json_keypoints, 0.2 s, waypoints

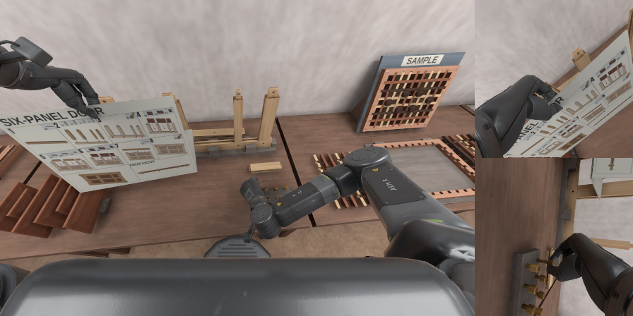R 335 -78 67, 54 -45 -71, 64 77 0, 3, tips 15 35 124, 16 61 125, 6 46 62, -10 41 57, -22 42 51. L 394 371 411, 0 0 -100, -100 -2 0, 0, tips 16 -41 124, 22 -54 125, 6 -51 126, -13 -49 122, -27 -50 109. Base. Head 0 55. Camera 63 1 676, 57 0 -82, 0 -100 0
{"right": {"points": [270.0, -24.0, 152.2, 327.9, -86.6, 67.1, 342.4, -69.0, 67.0], "thumb": [14.9, 35.3, 124.3], "index": [15.5, 60.5, 125.2], "middle": [6.4, 45.5, 62.4], "ring": [-10.1, 41.5, 56.5], "little": [-21.8, 41.5, 51.3]}, "left": {"points": [394.2, 371.8, 530.5, 383.8, 371.2, 410.5, 403.8, 371.5, 410.5], "thumb": [15.6, -40.5, 124.3], "index": [21.9, -54.1, 125.2], "middle": [6.4, -51.4, 125.5], "ring": [-12.9, -49.2, 121.6], "little": [-27.1, -49.8, 108.8]}, "base": [0.0, 0.0, 0.000], "head": [-0.001, 0.958]}

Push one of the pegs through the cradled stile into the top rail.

{"right": {"points": [269.5, -24.1, 180.8, 328.2, -85.9, 95.7, 341.2, -70.1, 95.6], "thumb": [16.1, 44.3, 121.3], "index": [16.4, 52.5, 122.8], "middle": [6.3, 45.6, 62.1], "ring": [-10.0, 42.8, 55.7], "little": [-21.5, 41.9, 50.8]}, "left": {"points": [394.0, 371.8, 531.3, 383.7, 371.3, 411.4, 403.9, 371.6, 411.3], "thumb": [13.7, -65.7, 112.4], "index": [20.4, -42.0, 120.1], "middle": [5.3, -41.4, 119.7], "ring": [-12.5, -45.7, 119.4], "little": [-26.9, -49.6, 108.8]}, "base": [0.0, 0.1, 0.000]}
